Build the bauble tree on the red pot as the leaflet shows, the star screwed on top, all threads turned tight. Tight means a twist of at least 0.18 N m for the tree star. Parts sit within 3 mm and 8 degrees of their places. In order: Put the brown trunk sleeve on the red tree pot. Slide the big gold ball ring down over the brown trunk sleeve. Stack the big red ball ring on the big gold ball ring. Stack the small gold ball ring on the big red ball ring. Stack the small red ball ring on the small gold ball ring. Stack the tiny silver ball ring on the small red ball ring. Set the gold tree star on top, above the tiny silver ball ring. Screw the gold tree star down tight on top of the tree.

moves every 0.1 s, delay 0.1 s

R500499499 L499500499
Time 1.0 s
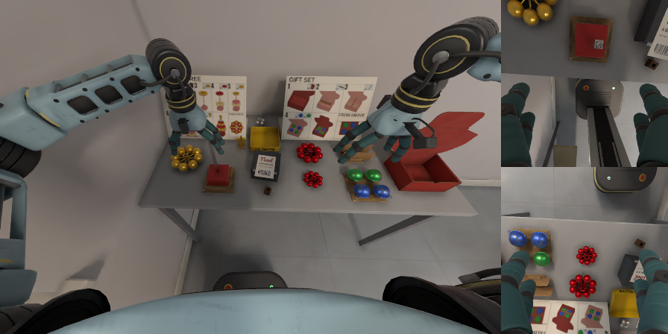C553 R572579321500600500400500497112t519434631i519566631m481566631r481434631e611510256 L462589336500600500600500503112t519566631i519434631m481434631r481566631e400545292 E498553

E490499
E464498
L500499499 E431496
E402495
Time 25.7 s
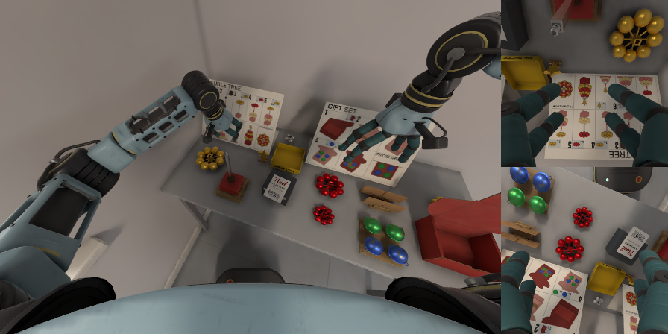C554 R575578319500600500400500500112t519434631i519566631m481566631r481434631e611510252 L477612372516590541407501536049t519532631i519467631m481468631r481532631e414575297 E500554

L467572540514500495500
L460573534514500495500
L453571530513500496500
L447567526512500496500
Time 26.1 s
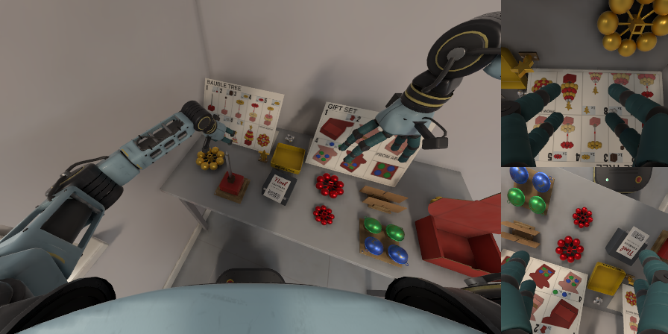C554 R575578318500600500400500500112t519434631i519566631m481566631r481434631e612510252 L468631382521584551407501536049t519532631i519467631m481468631r481532631e412583292 E500554

L445561522510500497500
L448554518509500498500
L458546513
L470537508505500499500
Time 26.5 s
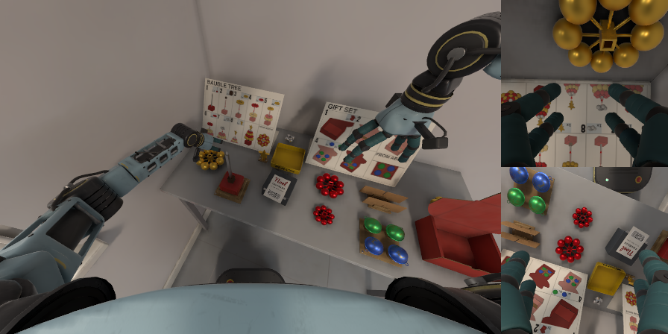C554 R575578318500600500400500500112t519434631i519566631m481566631r481434631e612510252 L453648389523578558407501536049t519532631i519467631m481468631r481532631e411587288 E500554

L481527503
hold
L495508499
L498503499
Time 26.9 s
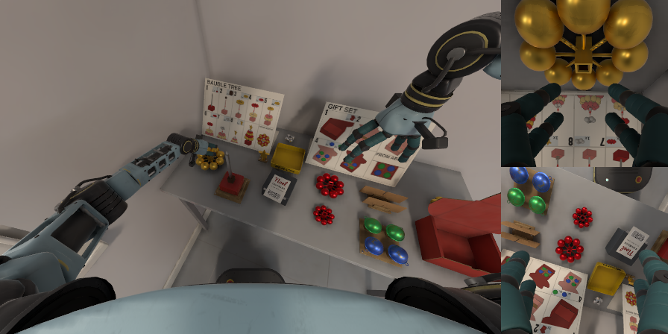C554 R575578318500600500400500500112t519434631i519566631m481566631r481434631e612510252 L448655390524576560407501536049t519532631i519467631m481468631r481532631e413589288 E500554

hold
hold
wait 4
L501499498
hold
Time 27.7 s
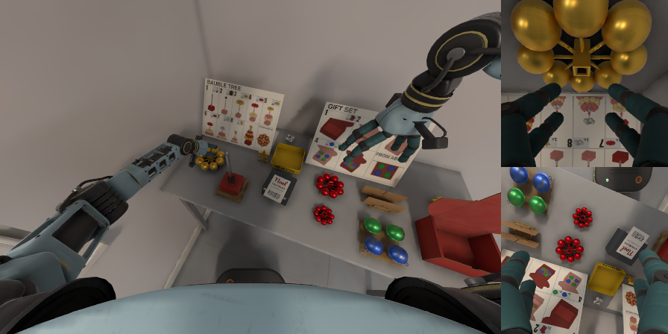C554 R575578319500600500400500500112t519434631i519566631m481566631r481434631e612510252 L448655391524576560407500536049t519532631i519467631m481468631r481532631e413589288 E500554

hold
L500499499
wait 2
L500505498t500494500i500506500m500506500r500494500
L501511497500499501500t500488500i500512500m500512500r500488500
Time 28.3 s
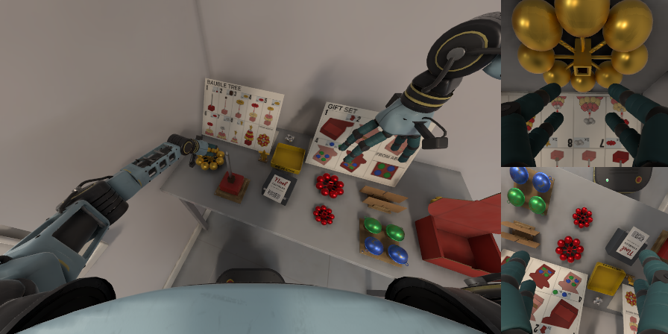C554 R575578319500600500400500500112t519434631i519566631m481566631r481434631e612510252 L448655391524576560407500536047t519532631i519468631m481468631r481531631e413589288 E500554

L501516496t500488500i500512500m500512500r500488500
L501518497t500488500i500512500m500512500r500488500
L500516498t500497500i500503500m500503500r500497500
L500512498t500492497i500512496m500512496r500488496
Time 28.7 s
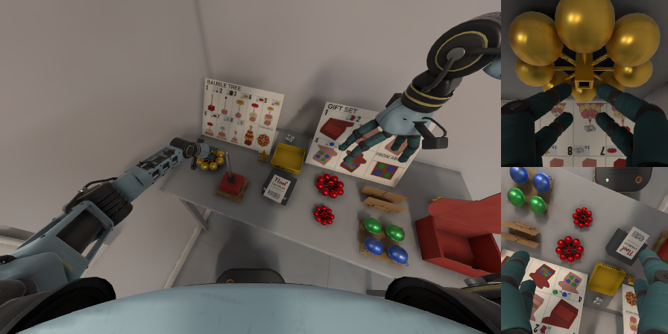C554 R575578319500600500400500500112t519434631i519566631m481566631r481434631e612510252 L449661390523577560407500536021t519518631i519481631m481481631r481519631e416591288 E500554

L500506499500500500500t500496500i500505500m500505500r500495500
hold
Lt500496499i500506498m500505499r500495499
L500500499t500487494i500521490m500519491r500481491
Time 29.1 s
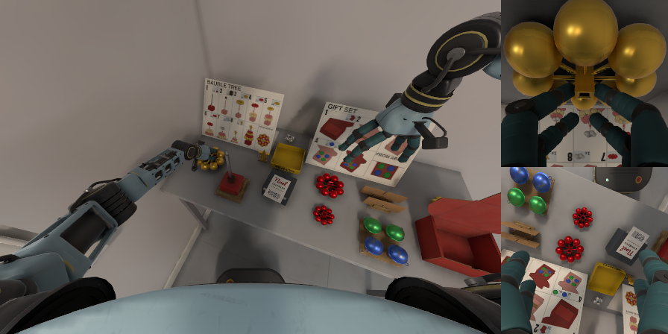C554 R575578319500600500400500500112t519434631i519566631m481566631r481434631e612510253 L449662390523577560407500536016t518516631i519484631m481487631r481513631e417591288 E500554

Lt500480489i500531482m500528483r500472483
Lt500483491i500527485m500520487r500479487
Lt500482492i500528486m500518490r500482490
Lt500481492i500529485m500518490r500481490
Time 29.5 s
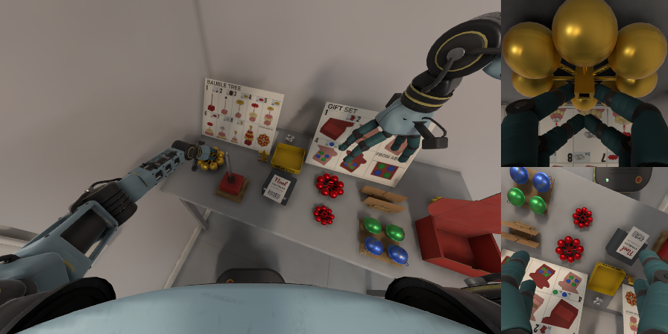C554 R575578319500600500400500500112t519434631i519566631m481566631r481434631e612510252 L449662390523577560407500536013t518514630i519485630m481495627r481505627e417591288 E500554

Lt500479490i500531482m500521487r500479487
Lm500521487
L499496499t500480491i500530484m500520488r500481488
L500493499t500481492i500528485m500518489r500482489
L499485499t500482492i500528486m500517490r500483490
L501477499t500483492i500527486r500484490
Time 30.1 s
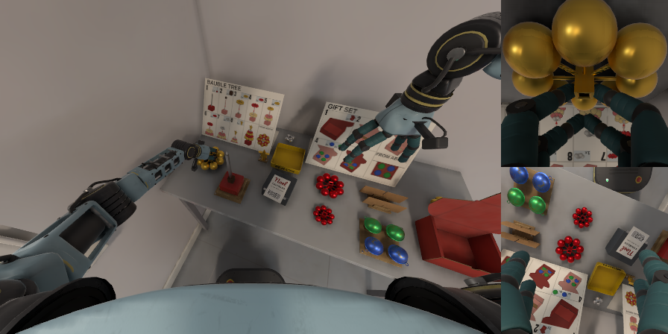C554 R575578318500600500400500500112t519434631i519566631m481566631r481434631e612510252 L449661390523577560407500536013t518514630i519485630m481495627r481505627e416591288 E500554

L505466501t500484493i500526487m500515492r500485491
L513457504i500525488r500485492e491485506
L527448507m500514492r500486492
L540441507t500485494i500524489m500514493
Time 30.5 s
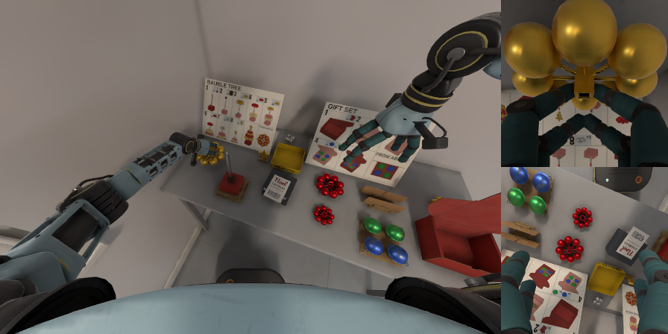C554 R575578319500600500400500500112t519434631i519566631m481566631r481434631e612510252 L454648392523577560407500536013t518514630i519485630m481494627r481505627e413588289 E500554

L548433501m500513493r500487493
L548427493t500486494i500523489
L543422483r500488493
L537420476m500512494r500488494
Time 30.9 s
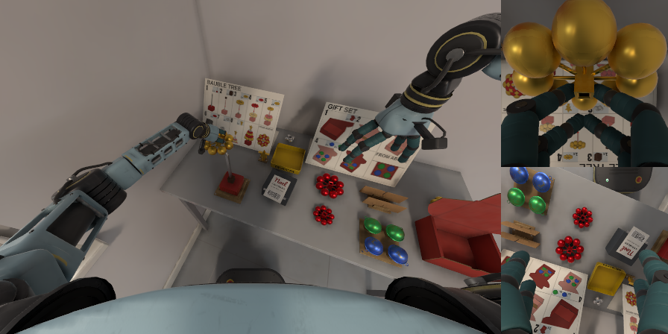C554 R575579318500600500400500500112t519434631i519566631m481566631r481434631e611510252 L466629390522577560407499535013t518514630i519485631m481494627r481505627e413582292 E500554

L532419469
L528420464
L524423457t500487495i500522490
L521428450
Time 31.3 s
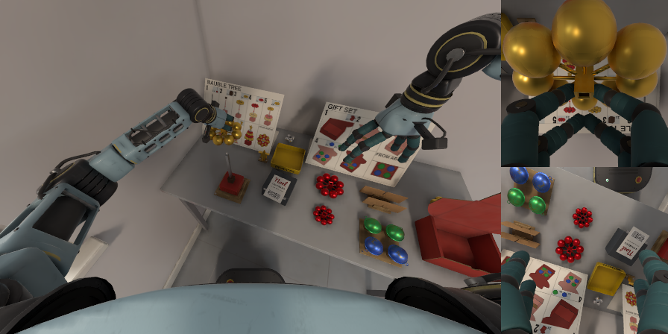C554 R575579318500600500400500500112t519434631i519566631m481566631r481434631e612510252 L476604381522576560406499535013t518514630i519485631m481494628r481505628e410576294 E500554

L516441441m500511494r500489494e486483499
L511456436i500521490e483488495
L504479435e480496489
L499499440499500499500e480503485
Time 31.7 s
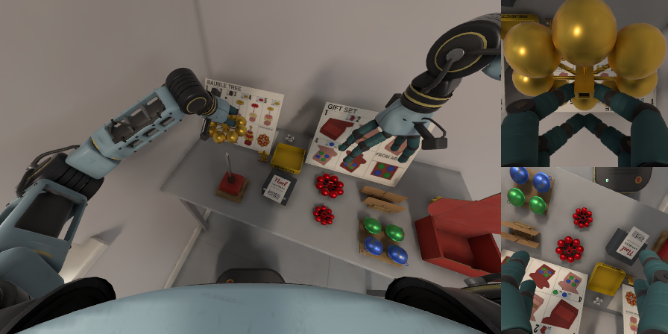C554 R575579319500600500400500500112t519434631i519566631m481566631r481434631e612510253 L480589360523576561406499535013t518514630i519485631m481494628r481505628e405572293 E500554

L497514454
L497520469
L498517482
hold
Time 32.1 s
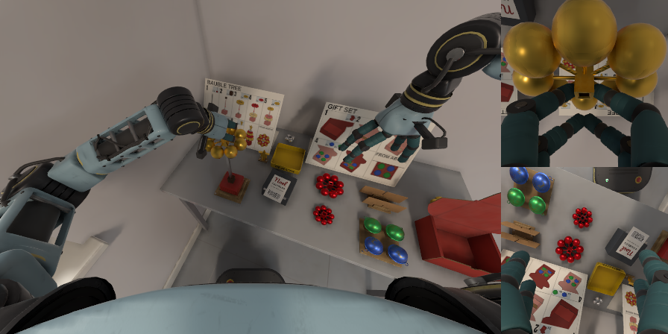C554 R575578319500600500400500500112t519434631i519566631m481566631r481434631e612510253 L479593351523576561406500535013t518514630i519485631m481494628r481505628e400575289 E500554

hold
hold
hold
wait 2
L500503499
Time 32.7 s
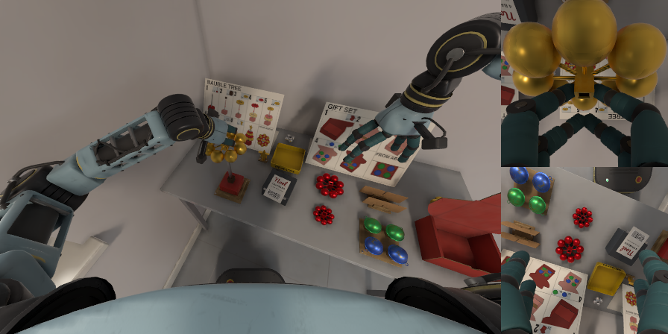C554 R575578319500600500400500500112t519434631i519566631m481566631r481434631e612510253 L479594350523577560406500535013t518514630i519485631m481494628r481505628e400575288 E500554

L500507499499501500500
L500511499
L500513498
L500514498
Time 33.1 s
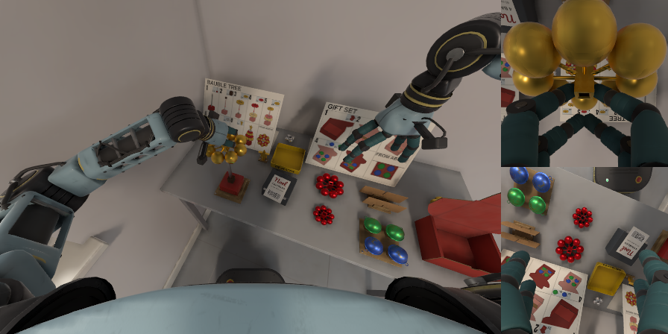C554 R575578319500600500400500500112t519434631i519566631m481566631r481434631e612510253 L480597350523577559407501536013t518514630i519485631m481494628r481505628e400576287 E500554

L500515498
L499515499
L499515499
L499514499
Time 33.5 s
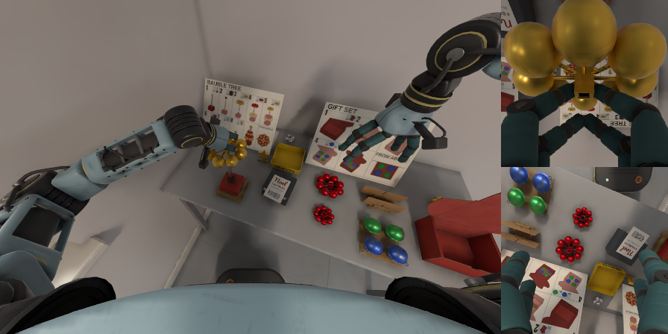C554 R575578319500600500400500500112t519434631i519566631m481566631r481434631e612510253 L480602350524577559407501536013t518514630i519485631m481494628r481505628e399578286 E500554

L499515499
L499522498
L500530498
L500540499
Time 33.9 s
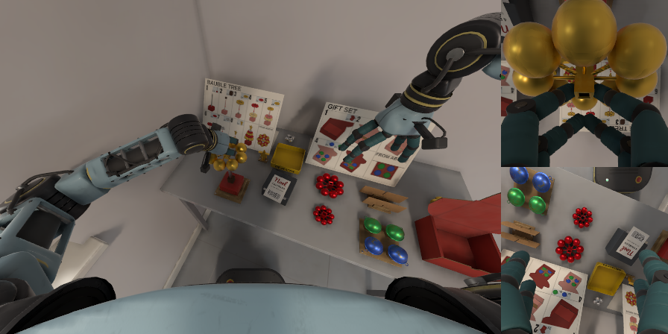C554 R575578319500600500400500500112t519434631i519566631m481566631r481434631e612510253 L480608350524577559407501536013t518514630i519485631m481494628r481505628e399580285 E500554

L499546499
L499551499
L499555498
L500558498
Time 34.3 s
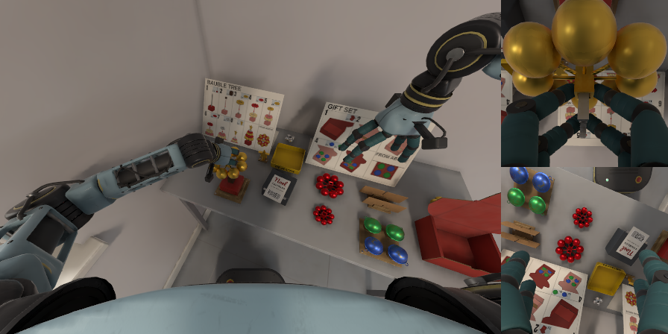C554 R575578319500600500400500500112t519434631i519566631m481566631r481434631e612510253 L480625351524577559407501536013t519514630i519485631m481494628r481505628e400585281 E500554

L500558498
L500547498
L499532498
L499517498
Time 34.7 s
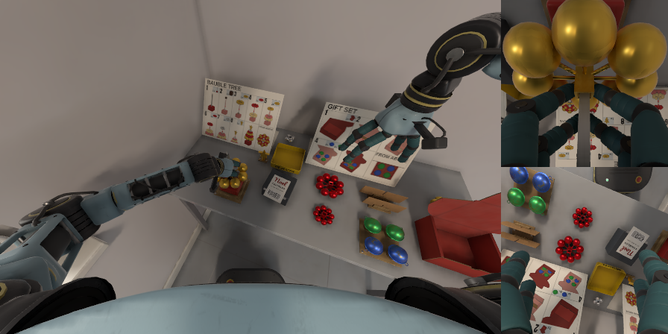C554 R575578319500600500400500500112t519434631i519566631m481566631r481434631e612510253 L480639350524577559407501536013t519514630i519485631m481494628r481505628e401590278 E500554

hold
hold
hold
hold
Rt500506500i500494500m500494500r500506500 Lt500491497i500516493m500508496r500492496
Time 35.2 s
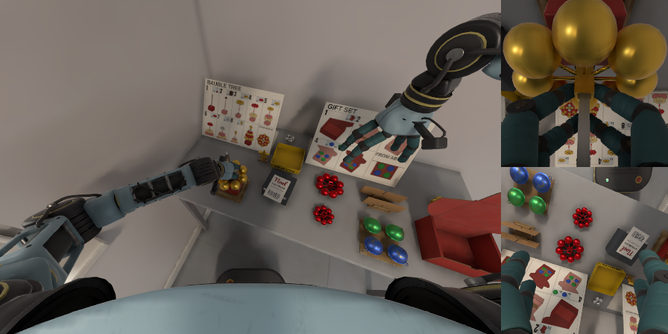C554 R575579319500600500400500500112t519434631i519566631m481566631r481434631e612510253 L480640350524577559407501536013t518514630i519485630m481494628r481505628e401591278 E500554

Rt500512500i500488500m500488500r500512500 Lt500497499i500506498m500503499r500497499
Rt500512500 L500500499t500501500i500499500m500499500r500501500
Rt500511500i500489500m500489500r500511500 Lt500503500i500497500m500497500r500503500
Rt500511500i500489500m500489500r500511500 Lt500505500i500495500m500495500r500505500
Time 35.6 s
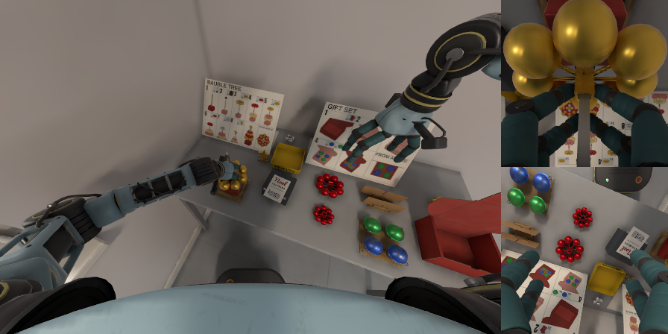C554 R575579319500600500400500500088t519448631i519553631m481553631r481447631e612510253 L480641350524577559407501536018t518517630i519483631m481492628r481508628e401591278 E500554

Rt500511500i500489500m500489500r500511500 Lt500509500i500491500m500488502r500513502
Rt500511500i500489500m500489500r500511500 Lt500507500i500494500m500487502r500513502
Rt500511500i500490500m500490500r500510500 Lt500503500m500489502r500512502
Rt500511500i500489500m500489500r500511500 L499499499
